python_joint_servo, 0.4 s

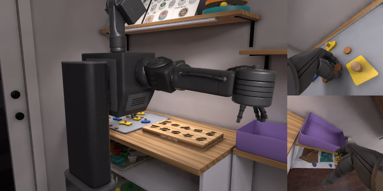R joints 113 97 -116 135 50 -77 74, 401 -400 218, 0 1 -100, 85 -52 0, 81, tips 13 -10 103, 18 89 104, 3 90 105, -11 90 102, -24 88 86. L joints 74 52 -116 48 88 -21 30, 605 518 16, 0 0 -100, -94 -34 0, 19, tips 12 -23 104, 20 -55 105, 5 -53 105, -8 -33 51, -18 -33 46. Torso joints 817. Base. Camera -526 -718 480, 70 69 -18, 70 -71 -1
right.servo_j([1.971, 1.696, -2.029, 2.353, 0.879, -1.349, 1.293])
right.gripper.move(0.081)
right.move_thumb(0.013, -0.010, 0.103)
right.move_index(0.018, 0.089, 0.104)
right.move_middle(0.003, 0.090, 0.105)
right.move_ring(-0.011, 0.090, 0.102)
right.move_little(-0.024, 0.088, 0.086)
left.servo_j([1.300, 0.910, -2.018, 0.844, 1.540, -0.358, 0.526])
left.gripper.move(0.019)
left.move_thumb(0.012, -0.023, 0.104)
left.move_index(0.020, -0.055, 0.105)
left.move_middle(0.005, -0.053, 0.105)
left.move_ring(-0.008, -0.033, 0.051)
left.move_little(-0.018, -0.033, 0.046)
torso.move(0.817)
base.move(0.000, 0.000, 0.000)

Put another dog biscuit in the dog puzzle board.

right.servo_j([1.974, 1.700, -2.026, 2.356, 0.883, -1.353, 1.289])
left.servo_j([1.458, 0.975, -2.127, 1.018, 1.417, -0.407, 0.681])
left.gripper.move(0.005)
left.move_thumb(0.013, -0.030, 0.103)
left.move_index(0.020, -0.050, 0.104)
left.move_middle(0.005, -0.051, 0.104)
left.move_ring(-0.008, -0.034, 0.048)
left.move_little(-0.018, -0.035, 0.044)
torso.move(0.816)
